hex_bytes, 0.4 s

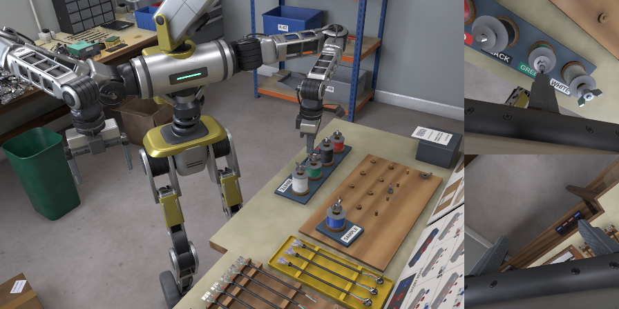R -347 577 806, 0 100 0, 92 0 40, 110. L 196 750 1105, 0 100 0, -32 0 -95, 0. Base. Camera 868, -4 56 83, 100 7 0

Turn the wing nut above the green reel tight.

8008008008008008000008287EE7F9800800800C12800800800
